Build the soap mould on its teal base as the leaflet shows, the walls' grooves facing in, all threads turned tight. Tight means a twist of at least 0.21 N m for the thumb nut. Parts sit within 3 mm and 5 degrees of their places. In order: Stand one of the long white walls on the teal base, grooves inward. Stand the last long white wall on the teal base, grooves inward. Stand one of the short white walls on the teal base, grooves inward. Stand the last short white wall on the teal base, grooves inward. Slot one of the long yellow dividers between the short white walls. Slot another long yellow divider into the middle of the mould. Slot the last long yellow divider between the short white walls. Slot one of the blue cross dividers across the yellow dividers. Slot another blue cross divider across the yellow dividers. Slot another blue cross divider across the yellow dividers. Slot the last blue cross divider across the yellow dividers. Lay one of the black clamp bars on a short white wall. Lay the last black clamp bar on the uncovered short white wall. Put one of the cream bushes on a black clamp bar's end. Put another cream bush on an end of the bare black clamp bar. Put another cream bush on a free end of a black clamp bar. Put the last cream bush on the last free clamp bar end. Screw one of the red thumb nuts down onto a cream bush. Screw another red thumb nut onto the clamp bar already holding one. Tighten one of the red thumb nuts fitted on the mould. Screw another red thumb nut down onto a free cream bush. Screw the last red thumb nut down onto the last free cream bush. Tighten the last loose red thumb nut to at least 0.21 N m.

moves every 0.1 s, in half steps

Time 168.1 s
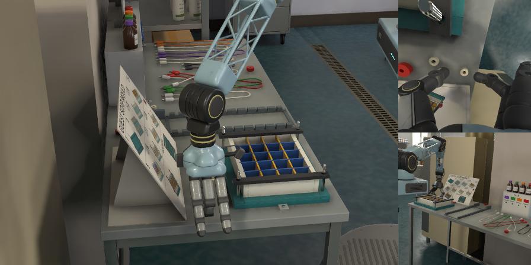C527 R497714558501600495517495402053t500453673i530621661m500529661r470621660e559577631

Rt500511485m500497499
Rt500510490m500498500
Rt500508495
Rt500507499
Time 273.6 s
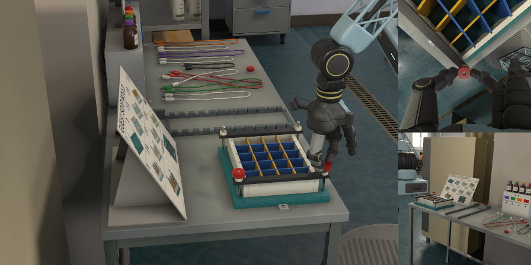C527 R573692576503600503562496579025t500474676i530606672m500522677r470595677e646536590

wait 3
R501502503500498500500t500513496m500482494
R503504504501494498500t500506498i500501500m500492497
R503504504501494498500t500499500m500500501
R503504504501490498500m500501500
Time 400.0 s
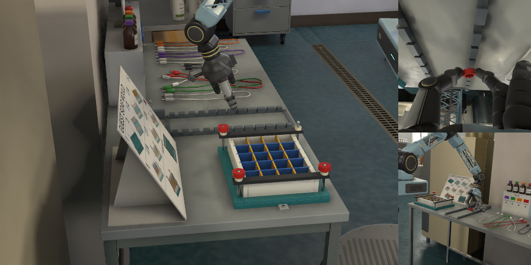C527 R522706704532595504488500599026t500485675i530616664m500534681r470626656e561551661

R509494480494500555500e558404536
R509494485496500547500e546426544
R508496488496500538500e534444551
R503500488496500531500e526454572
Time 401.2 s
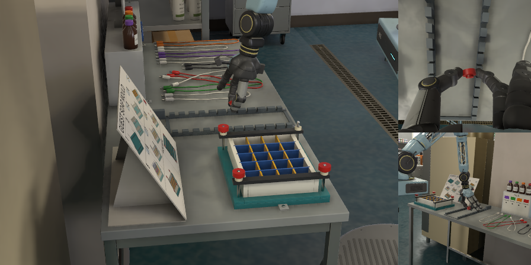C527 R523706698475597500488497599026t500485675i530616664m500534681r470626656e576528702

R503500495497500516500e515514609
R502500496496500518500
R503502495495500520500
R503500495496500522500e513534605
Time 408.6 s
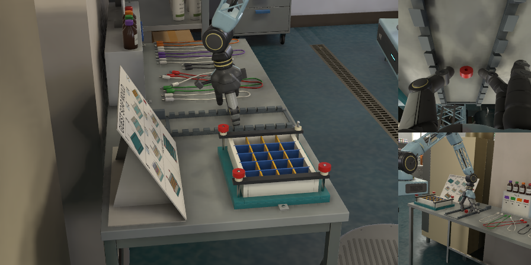C527 R523713693524597505490497599055t500464677i530612667m500542681r470626655e562548664

R491508505505500452500m500506500e452586493
R494508504505500460500e460576495
R496508505503500470500m500506501e468562498
R498506504501500483500m500506501e482538500
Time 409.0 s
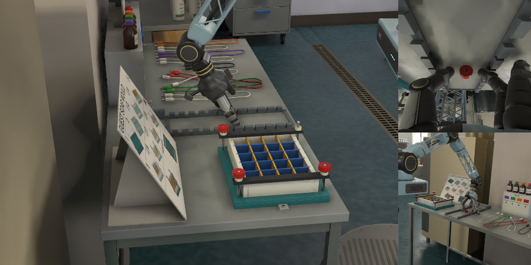C527 R522713693549587508489497599055t500464677i530612667m500542680r470626655e555562662

hold
R503506504
hold
Rt500499501m500507501
hold
Rt500498501m500508500
R501504503
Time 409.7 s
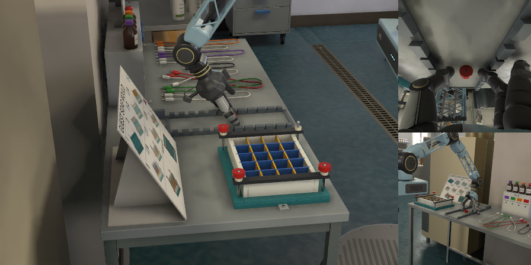C527 R522713693551585508489497599054t500464678i530612667m500542681r470626655e554563662

R499502502
R499500502t500497500
R499498502
R499500502t500497499
R499500502t500500499m500506501
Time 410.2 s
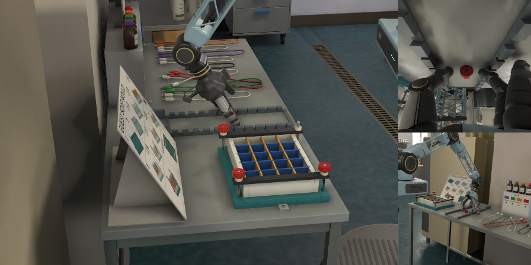C527 R522713693552585508489497599058t500462678i530612667m500543680r470626655e554563662

Rt500501500m500504501
Rt500509498m500504498
Rt500509500m500492499
Rt500509500m500491499
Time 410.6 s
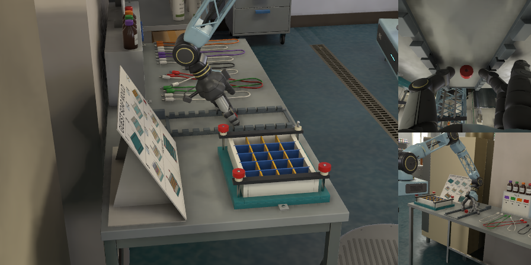C527 R522713693552585508489497599052t500467677i530612667m500543679r470626655e554564662

Rt500508501
Rt500509500
Rt500510499
Rt500509499
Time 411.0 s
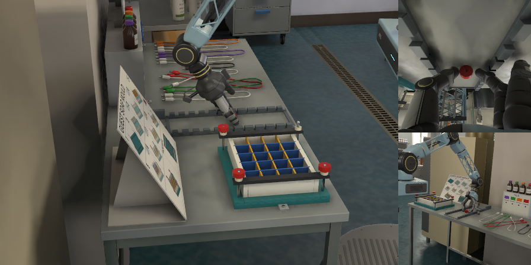C527 R522713693552585508489497599036t500475677i530612667m500535680r470626655e554564662

hold
hold
Rt500503499m500499500
Rt500504499m500497500
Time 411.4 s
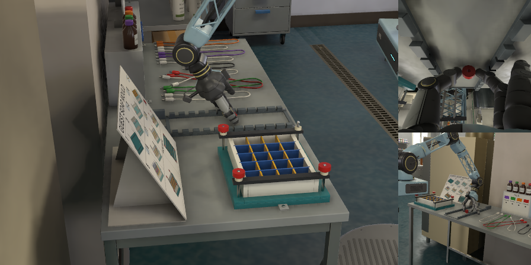C527 R522713693552585508489497599030t500482676i530612667m500535680r470626655e554564662

Rt500505498m500495499
Rt500506498m500494499
Rm500493498
R500498500
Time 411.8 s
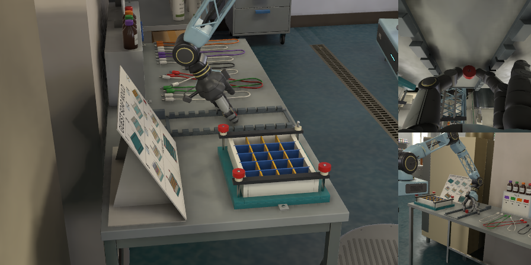C527 R522713693552585508489497599028t500484676i530612667m500535680r470626655e554564662

R500492500500500504500t500503499
R502488501499500511500
R504484500497500521500
R507486499496498531500
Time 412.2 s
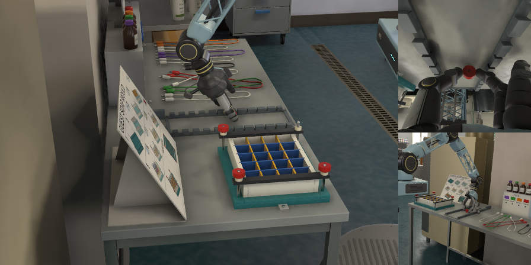C527 R522712693546589507489497599027t500484676i530612667m500535679r470626655e556558662

R506486496496498542500
R509488495495498548500
R511492496493498552500e551416528
R510494498493500552500e544426547
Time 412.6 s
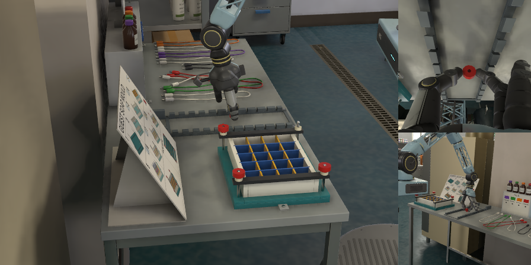C527 R522710692516599505489497599027t500484676i530612667m500535679r470626655e566542666

R509496500495500544500
R507496499496500536500
R505500498496498531500
R505500498495500529500
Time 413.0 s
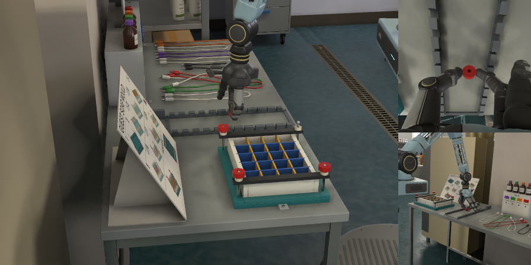C527 R523710692490599502489496599027t500484676i530613667m500535679r470626655e571533678

R506500501495500529500
R504502500495500529500
R503502499496498527500e505504606
R503502499494500526500e502512589
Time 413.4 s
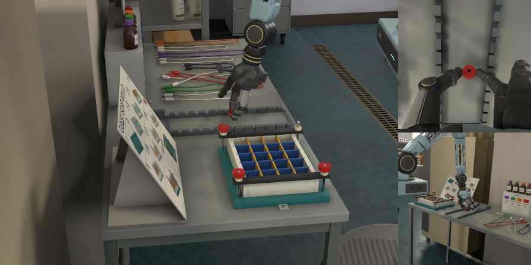C527 R524710692473596501489496599027t500484676i530613667m500535679r470626655e573531697

R504502497495500531500
R506506496494498537500e492536598
R508508497493498543500
R508508497491498547500
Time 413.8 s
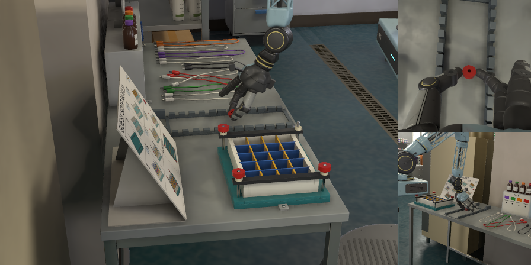C527 R524710691450587498489496599027t500484676i530613667m500535679r470626655e571537714

R508508497491498549500
R506510496491498542500
R504512497493500534500
R503508499496500522500
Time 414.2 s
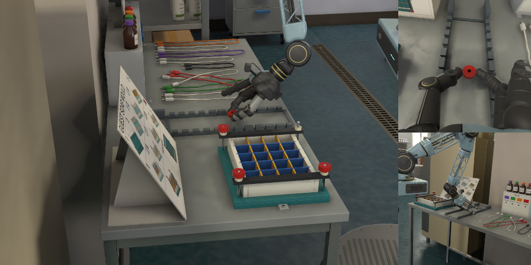C527 R525711691428569494489497599027t500484676i530613667m500535679r470626655e566553729

R503506499
hold
hold
hold
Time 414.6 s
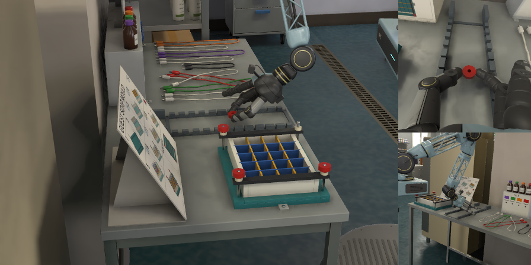C527 R525712690425566494489497599027t500484676i530613667m500535679r470626655e564557731

hold
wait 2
R500502500
R500504500
R500506500
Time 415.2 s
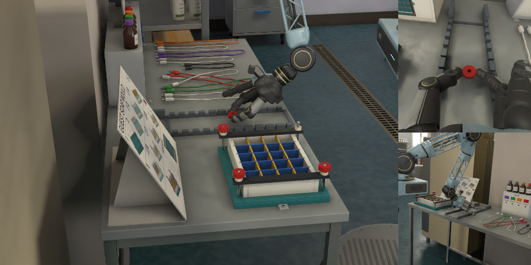C527 R525712691425566494489497599027t500484676i530613667m500535679r470626655e564557731

R500506500
R500506500
R500508500
R500508500
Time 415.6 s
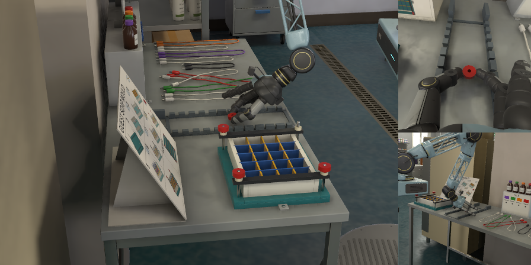C527 R525713691425566494489497599027t500484676i530613667m500535679r470626655e563559731

R500506500
R500506500
R502506501
R502506501
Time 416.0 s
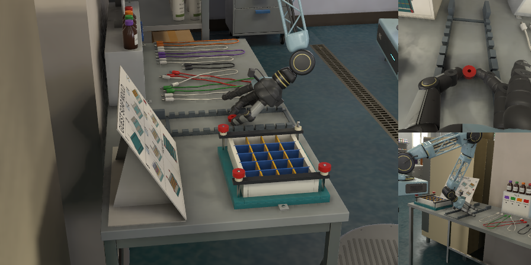C527 R525715691425566494489497599027t500484676i530613667m500535679r470626655e562560731

R500500500t500499500i500503497
Rt500498500
Rr500499501
Ri500504497
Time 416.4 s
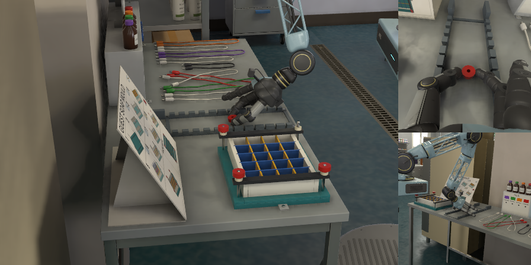C527 R525715691425566494489497599028t500482676i530611668m500534679r470626655e562560731

Rt500501500i500504498m500493498r500498502
Rt500503500r500498502
hold
Rt500496500i500503497m500506500r500500499
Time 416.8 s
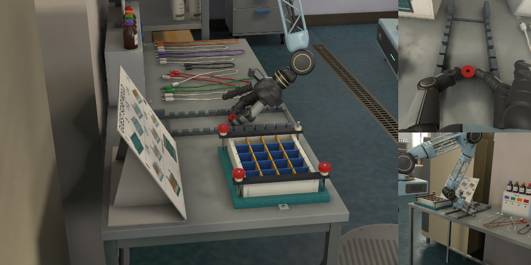C527 R525715691425566494489497599028t500481676i530613666m500532678r470625656e562560731

Rt500495498i500508494m500507500
Ri500508494m500507500r500501499
Rt500495498i500508493m500507500r500497503
Rt500492500i500503497r500497503
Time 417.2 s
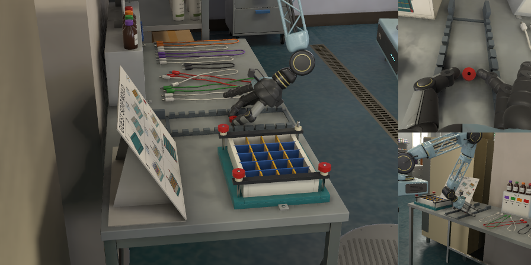C527 R525715691425566494489497599038t500477675i530621660m500539678r470626655e562560731

Rt500489501i500503497m500503500
Rt500492502i500503497m500501500r500497503
R500500500i500503497
Rt500496501i500503497
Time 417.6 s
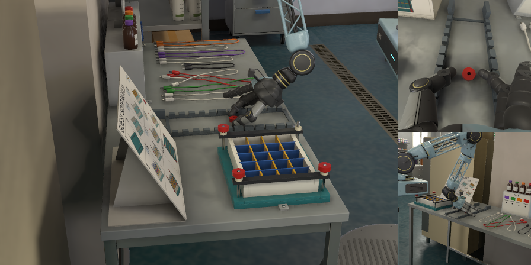C527 R525715691425566494489497599051t500468676i530619662m500543678r470624657e562560731

Rt500495501i500503497r500498502
Rt500495501i500503497r500500501
Rr500501499
Ri500503497r500502498
Rt500500501i500503497r500503497
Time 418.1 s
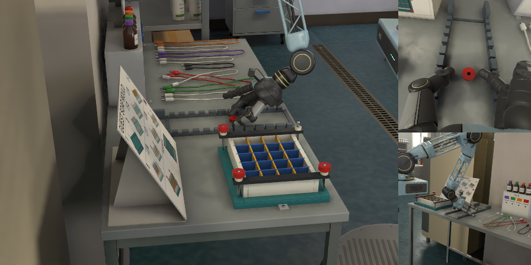C527 R525715691425566494489497599054t500465676i530617664m500543678r470624658e562560731

R500498500499500497500t500501500i500508493m500497500r500501499
R499490506501500494500t500501499m500494500
R498482510501500487500m500491500
R498474514504494478500m500494499
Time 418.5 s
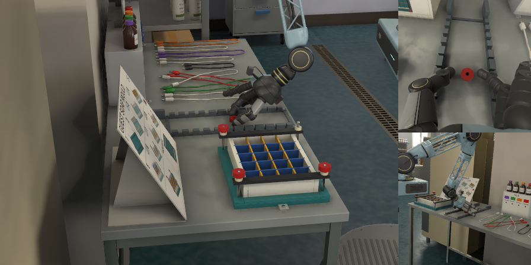C527 R525714691427568494489497599050t500466676i530620661m500539678r470623659e565555730

R496470514506488468500m500494500
R495472511509478462500t500502499i500503497m500497499
R495478506510470460500t500500501i500503497m500500501
R493486506513462462500t500500501m500499500
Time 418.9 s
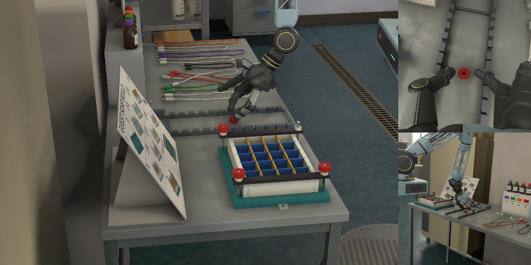C527 R525709693446584490475496597042t500467675i530621661m500533678r470623659e574538724

R491490505518452462500t500499500i500505496r500503497
R492492503520442461500
R491494500527428462500m500499500
R493498501530418463500i500501499
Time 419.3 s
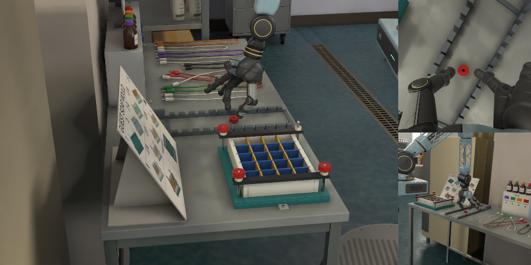C527 R524707694474595486440495580043t500466676i530625657m500532678r470622659e577532717

R493502497533410471500
R495504497532410479500
R497506496526420488500
R499506497519432493500
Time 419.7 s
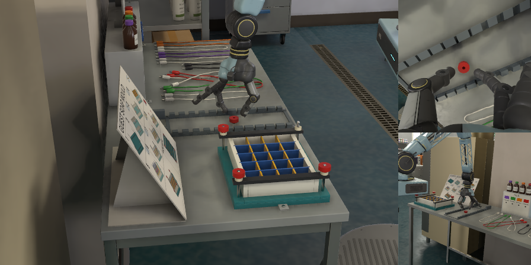C527 R523708694494600497405495530043t500466676i530625657m500532678r470622659e573533706

R499504497510450498500e493506492
R500502500504468500500
R499502502502484501500
hold
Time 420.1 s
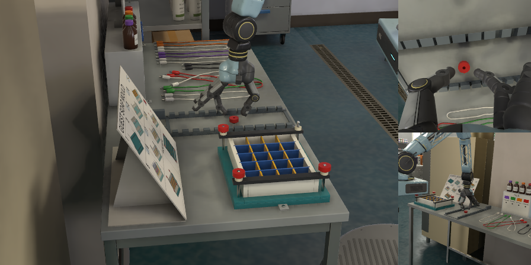C527 R523709694495600500400495504043t500466676i530625657m500532678r470622659e572534706

hold
hold
hold
R500508496
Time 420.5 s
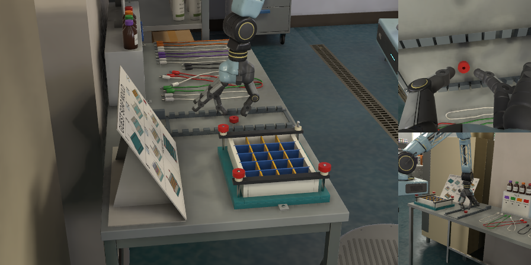C527 R523709694495600500400495504043t500466676i530625657m500532678r470622659e572534706

R501516494
R501522494501500498500
R501520498
R501516498
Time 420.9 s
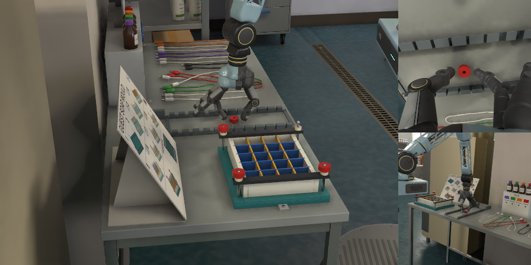C527 R523713693496600500400496504043t500466676i530625657m500532678r470622659e570536704

R500510500
hold
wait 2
Rt500503500m500496500r500502498
Rt500504500m500495500
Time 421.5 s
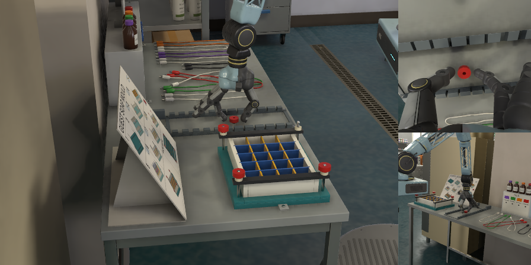C527 R523714693496600500400496504042t500466676i530625657m500531678r470622659e569537704

Rt500504500m500495500
Rt500504500m500495500
Rt500504500m500495500
Rt500504500m500495500
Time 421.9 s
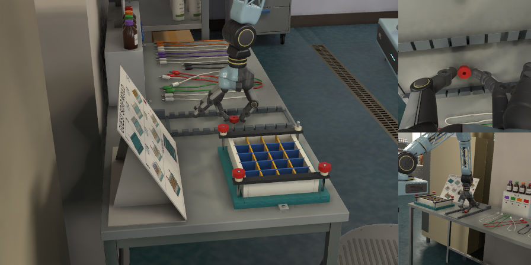C527 R523714693496600500400496504031t500471675i530625657m500525678r470621660e569537704

Rt500504500m500495500
Rt500501500m500496499
Rt500507498i500496503m500488496r500500499
Rt500512496i500493506m500480492r500496503
R500494500t500514495i500493506m500479491r500493505
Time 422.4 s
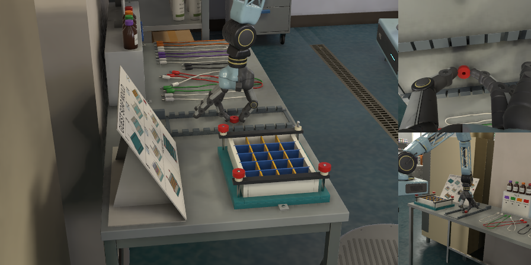C527 R523714693496600500400496504026t500473676i530621660m500522678r470617663e569537704

R500482500t500515495i500492506m500479492r500494505
R504460497i500492506r500496503
R507438494i500492506
R514420484500488500500i500492505r500498501e554446521
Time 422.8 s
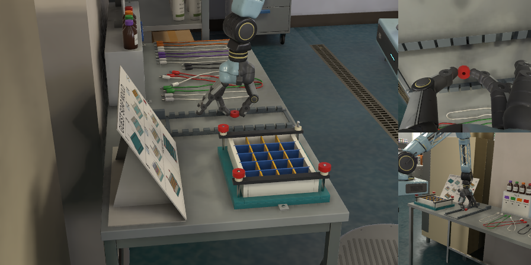C527 R524707692495600500400495504025t500473675i530612667m500522678r470610669e573532704

R523412473500466500500i500492505e563442530
R531420466500442500500i500493504e564448534
R537436460498422499500i500493504r500496502e553462538
R538454456499412497500i500494503r500495503e540476541
